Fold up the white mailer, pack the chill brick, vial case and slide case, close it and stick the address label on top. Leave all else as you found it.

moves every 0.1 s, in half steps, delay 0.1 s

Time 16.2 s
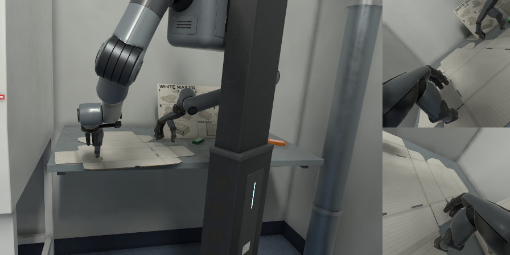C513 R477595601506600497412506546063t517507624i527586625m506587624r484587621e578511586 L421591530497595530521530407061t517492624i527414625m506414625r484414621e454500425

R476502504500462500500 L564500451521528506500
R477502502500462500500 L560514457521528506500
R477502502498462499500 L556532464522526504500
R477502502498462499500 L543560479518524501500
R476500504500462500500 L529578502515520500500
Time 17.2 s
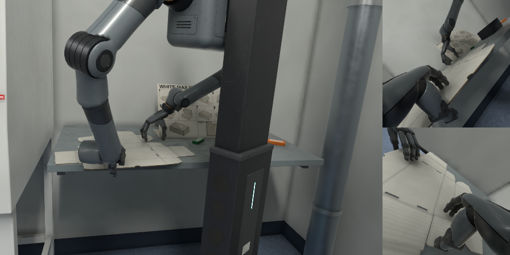C513 R464596603505600502403505477063t517507624i527586625m506587624r484587621e556496617 L438605529506585552490553416060t517492624i527415625m506414625r484414621e440504437

R479502500498462499500e411438550
R479508502500466500500e406442538
R482518503500472500500
R491526504 L499500502
R497528503501496498500
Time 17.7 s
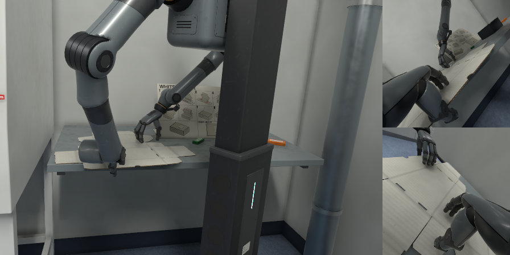C513 R458598604504600503414505449063t517507624i527586625m506587624r484587621e534483625 L438605529506585552490553416060t517492624i527415625m506414625r484414621e440503437

R503520497
hold
hold
hold
Ri500502500
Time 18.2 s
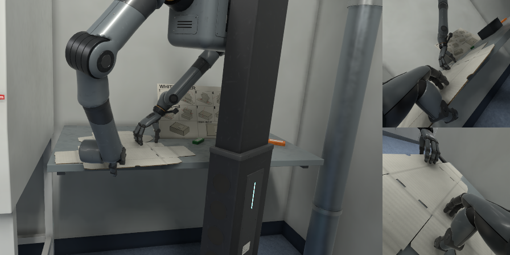C513 R457600604503600502414504449062t517507624i527585625m506586624r484587621e532483625 L438605529506585552490553416060t517492624i527415625m506414625r484414621e440503437

Rm500501501 L499494502
R504516499 L497464510493500502500
R504518499i500503500 L493434517485500502500
R506518502501500496500m500502501 L492416521483502501500
L492414527483502501500
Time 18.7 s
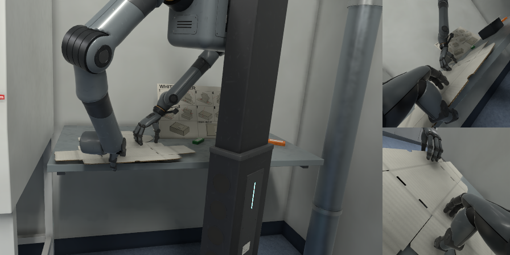C513 R457600604502600502414503449062t517507624i527585624m506585624r484587621e531483625 L438596531505588546490547412062t517493624i527415625m506414625r484414621e439496430

Ri500504500 L491416533481500501500
Rm500503501 L488418536481500501500
L484420541481500503500t499497500
L482426549481500503500
Ri500504500 L478430554481500501500t499497500
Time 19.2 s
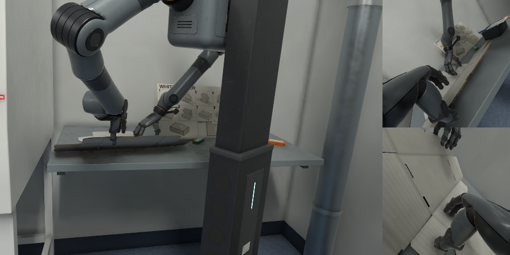C513 R457600604502600502414503448063t517507624i527586624m506586624r484587621e531483625 L435574539503595530489530405062t517493624i527415625m506414625r484414621e435490427

Ri500504501 L475436559481500501500t500497500
L474442563481500501500t500497500
L473448567481500503500t500497500
L469456572481500503500
R502518499m500502501 L468462576483500501500
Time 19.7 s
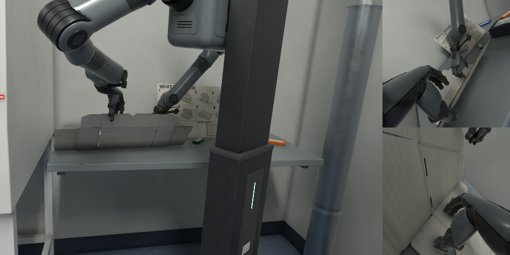C513 R458600604502600502414502449063t517507624i527586625m506587625r484587621e531482625 L429558554501599513488513402060t517492623i527415625m506414625r484414621e422489441

L466468578483500501500
Ri500504500 L467474574483500501500
L478484548489500501500
hold
Ri500505499 L498500501500500500500
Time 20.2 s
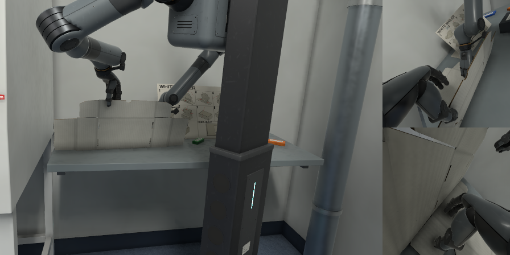C513 R457600604502600502414502448063t517507624i527586625m506586625r484587621e531482625 L422552570500600500488500401060t517491623i527415625m506414625r484414621e414490457

hold
hold
L513518462509500498500
L531534419519500497500
Rm500504502 L541546399524500496500
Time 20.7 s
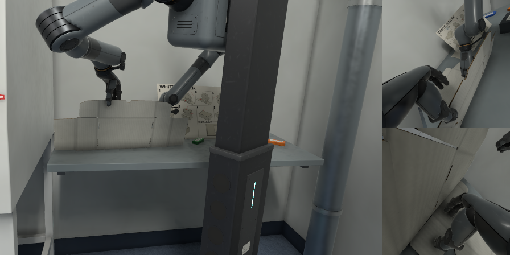C513 R457600604502600502415502448063t517507624i527587624m506586624r484587621e531483625 L424554564500600505488505401059t517491623i527415625m506414625r484414621e418490447

L538546401524500496500t500500501
Ri500503501 L538534403521500498500
L532518409515500498500
L491502435502490499500
Ri500502500 L439496464490480497500t500501500
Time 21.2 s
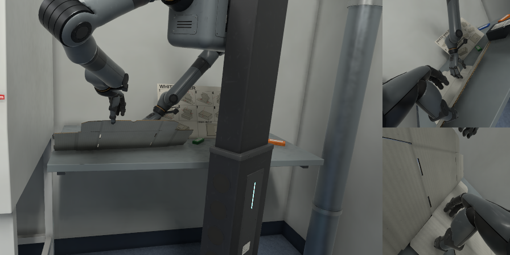C513 R457600604502600502414503448063t517507624i527588625m506586625r484587621e531483625 L433561541502597523489523403060t517491624i527415625m506414625r484414621e431484426

Ri500501500m500504501 L405498490482472497500t500501499
L388502506480470498500
Ri500500499 L386504514480470498500
L389510517480472498500
L399530519484476500500
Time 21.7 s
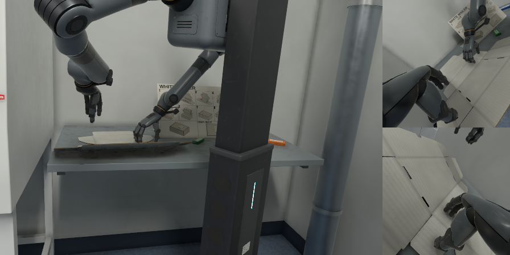C513 R457600603502600502414502448064t517507624i527588625m506586624r484587621e531483625 L407561537500600508515507401060t517492623i527415625m506414625r484414621e426482430

Ri500499501 L412554525487482501500
Ri500499501m500505502 L431576530494490500500
R506510500 L448592531
R510474501502508492500i500499500m500506502 L472598517
R512432503503514490500t500501500i500498500m500502501 L493594502
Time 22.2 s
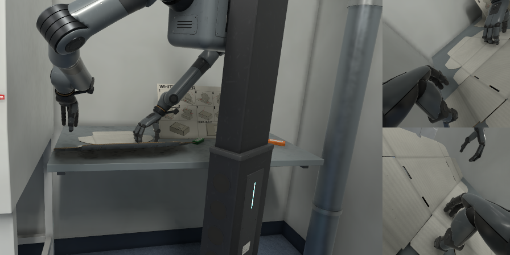C513 R458600603503600502414504449064t517507624i527588625m506588625r484587621e536484625 L388579544500600500526500404060t517492623i527415625m506414625r484414621e423494446

R509404511505522491500t500505500i500499500m500496499 L507580490
R509408511502528492500t500512500i500496500m500493498r500499500 L511564484
R506434516500534492500t500501500i500499500m500498499 L508550486
R498458520498536491500i500499500m500499500r500498500 L502540492
R495470524498536491500 L501536496
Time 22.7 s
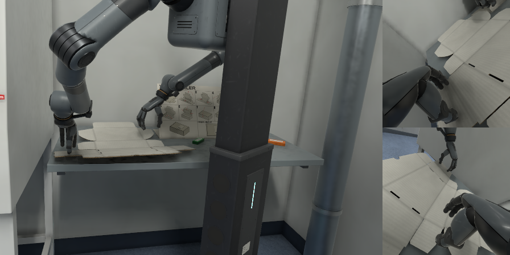C513 R460580607511599502405511471056t517513624i527585625m506585625r484586621e552481627 L390597541500600500526500403060t517492623i527415625m506414625r484414621e426501450

R497472524500536492500t500498500i500499500m500499500 L501530498
R500472523500538492500m500499500r500499500 L502518499
R500472523498538491500t500501500m500498500r500499500
R498472522498536491500t500504500i500498500r500499500e503494503
R495474524500536492500t500501500r500498500
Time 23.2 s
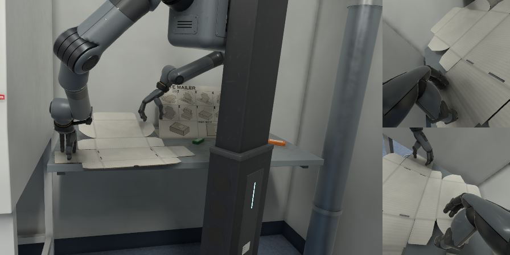C513 R460572613518598495402519505058t517510624i527584625m506584625r484584621e555481626 L389601541499600500526501403060t516492623i527415625m506415624r484414621e427502452

R495474524500536492500t500505500i500497500m500498500r500499500 Lm500499500
R497472524498536491500t500499500i500500499m500499500r500498500 Lt501499501
R499472525498536491500t500499500i500499500r500499500
R497474524500536492500t500499500m500499500r500499500
R495476524500536492500 Lt501499500
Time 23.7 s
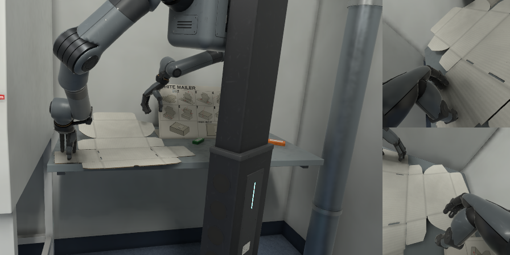C513 R461564619523597487411526538054t517512624i527582625m506582625r484582621e556480626 L389601541499600500526500403060t516492624i527415625m506415624r484414621e427502452

R493478523498536491500r500499500
R489484524498536493500t500501500 Lt501497500i500502500m500501500
R484490527498536493500 Lt501493500i500504500m500502500
R482498528497538495500e475504501 Lt501491500i500505500m500503500
R480502528497538497500 Lt501492500m500502500
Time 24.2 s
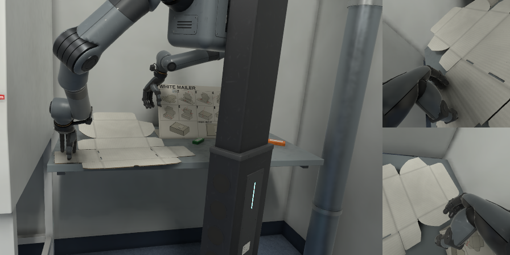C513 R458559625523595478431532565053t517512624i527581625m506581625r484581621e551481627 L389601541499600500526500403060t516492624i527416625m506415624r484414621e427502452

R478504527495536496500 Lt501494500i500503500
R475504528495536496500 Lt501496500i500501500m500499500
R475506528497538495500
R478508527497534495500 Lt501498500
R485504517499522498500 Li500499500
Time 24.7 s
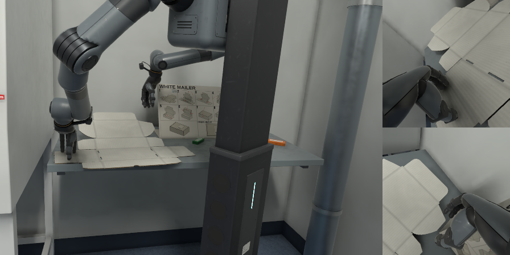C513 R453560631517593468455537582052t517512624i527581625m506581625r484581621e545484626 L389601541500600500526500403058t516491624i527416625m506416624r484414621e427502452

R494502507500508500500
Lt501498500i500499500
Lt501499500m500499500
hold
hold
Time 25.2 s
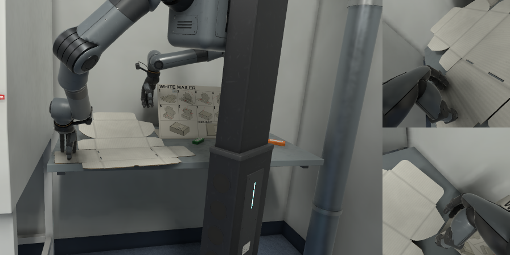C513 R452561633514593465464537585052t517512624i527581625m506581625r484581621e543485625 L389601541500600500526500403059t516492623i527416625m506416624r484414621e427502452

R496502501
hold
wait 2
R492534514 L501516496
R486566527500502500500 L501520496
R485584531
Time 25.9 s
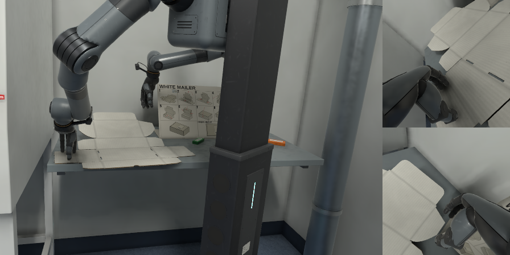C513 R451565635515593465464538585052t517512624i527581625m506581625r484581621e540487623 L389601541499600500526500403059t516492623i527417625m506416624r484414621e427502452

R484584527
R488586520e463526475
R493580509t500499500r500501500e467524476
R506546479
R519506447504502501500t500497500i500503500m500503500r500503500
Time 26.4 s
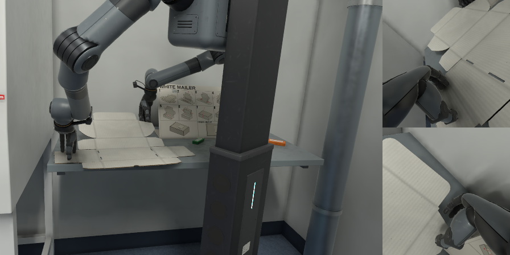C513 R449586640514593465464538585053t517512624i527581625m506581625r484582621e532494618 L389601542500600500526500403059t516493623i527417625m506416624r484414621e427502452

R525470441508502502500 L502520494
R524450444509500505500
R521442448509498505500t500497500i500503500m500503500r500503500
R520444445511498505500
R520446443513496506500t500495500i501505500m500504500r500504500e539486509
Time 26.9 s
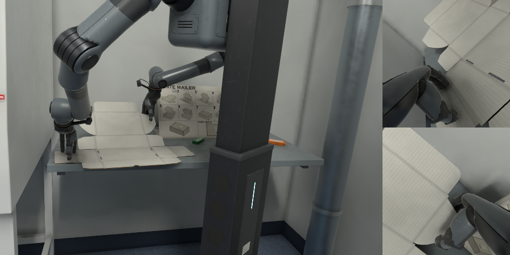C513 R455576625511596473463529588060t517509624i527586625m506585625r484585621e547493620 L389601542500600500526500403060t516493623i527417625m506416624r484414621e426502453

R524450438513492506500t500497500m500502500r500502500
R527456435515488506500t500494500i501506500m500505500r500505500
R527462433515486506500t500497500i500503500m500503500r500503500
R527470433515482506500t500494500i501506500m500506500r499506500
R527476435513478506500t500497500i500503500m500503500r500503500e527494499
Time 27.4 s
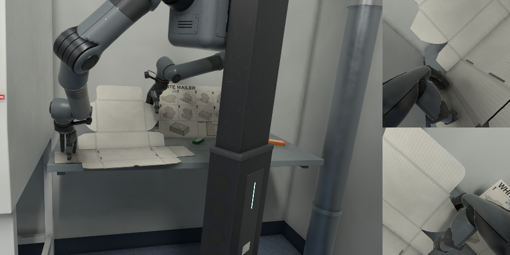C513 R463563609505599487454514588073t517503624i528594625m506590625r483591621e556491620 L389601542500600500526500403060t516493623i527417625m506416624r484414621e426502453

R528484439511474505500t500494500i501506500m500506500r499506500e527492501
R526492443509470505500t500497500m500504500r500504500e527492499
R525498447507466504500t500494500i501506499m500506500r499506500e529490500
R524504451503462503500i500503500e527486501
R522508460502462501500t501495499i500504499m500505499r500505500e524482505
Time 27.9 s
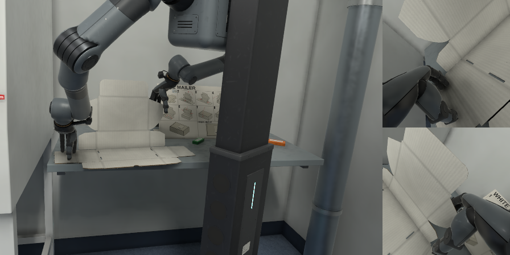C513 R470560593501600498432502573089t516495624i529603624m506598625r483599621e564488620 L389601542500600500526500403060t516493623i527417625m506416624r484414621e426502453

R517510468501462498500m500504500e517480507
R511512474497462495500t500496499i500502499m500505500r500504500e510476509
R507516481498462493500t500498500i500503499m500503500e505476512
R504518485496462493500t500497499i501506498m500503500r500503500
R503520488496462491500t500499500i500504499m500501500
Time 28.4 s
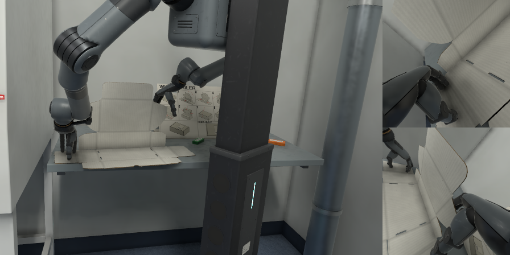C513 R475562586504600498412504548096t517490623i529604624m506604625r482604621e566484622 L389601542500600500526500403060t516493623i527417625m506416624r484414621e426502453

R498522491496462491500t500498499i500503498m500502500r500502500
R493526494496462491500
R490530497497464489500i500501500
R487534503499464487500t500499500i500498501
R484536504499464487500
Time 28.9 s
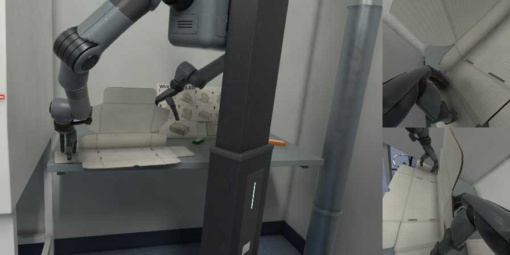C513 R475569584515599499402515511096t517488622i530611621m506607625r482606621e560479626 L389601542499600500526500403060t516493623i527417625m506416624r484414621e427502453

R482536505499464487500i500496501
R478538511501464488500i500497501e435486515
R475540514502464486500i500497501e428486513
R472544517502464486500i500495501e424490505
R474542518502466486500i499494502
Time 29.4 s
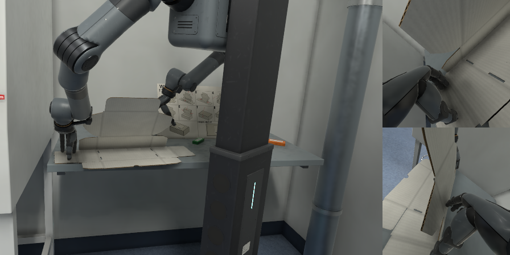C513 R471579587525597506406526479096t517487622i529606623m506607625r482606621e543477629 L389601542500600500526500403060t516493623i527417625m506416624r484414621e426502452

R482526512502478492500i499492503
Ri499492503
Ri499495501
hold
R498504499501500498500i500500499
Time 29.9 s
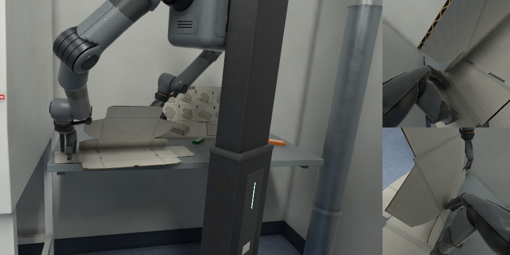C513 R468583589528595511411530467096t517487622i528597626m506607625r482606621e537476629 L389601542500600500526500403060t516493623i527417625m506416624r484414621e426502453

R497514495501498496500i500501500
R501524490
R501528488501496496500
R504530487
R506532485500496494500
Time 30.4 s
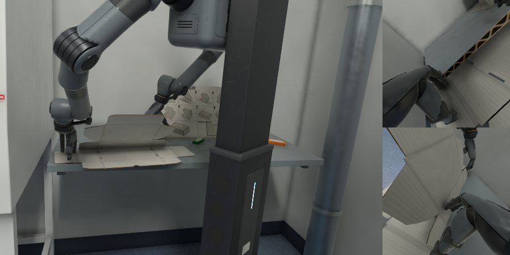C513 R468586587528595512411531466096t517487622i528594626m506607625r482606621e536478627 L389601542499600500526500403060t516493623i527417625m506416624r484414621e426502453

R511534484501496490500
Ri501506499
Ri501509498
Ri501510498
R515530490503496488500i501512497
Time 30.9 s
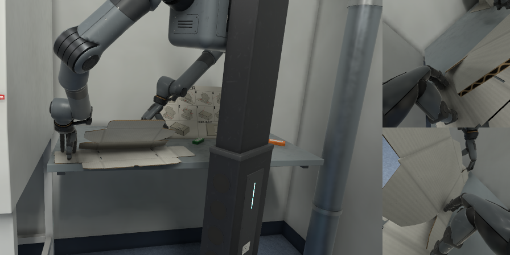C513 R467587586527596511411529465095t517487622i528591627m506607625r482606621e535479627 L389601542499600500526500403060t516493623i527417625m506416624r484414621e426502453

hold
Ri501512497
R513530489i501512497
Ri501512498
R513528491
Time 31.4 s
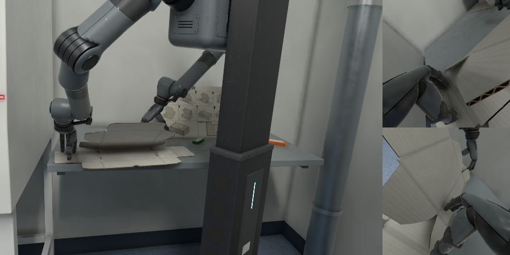C513 R467587586527596512411530465096t517487622i528593626m506607625r482606621e536480627 L389601542499600500526500403060t516493623i527417625m506416624r484414621e426502453

R513530491i501512497
Ri502515495
R508526492i501514495
R504524493i501513495
R504522495i501512495
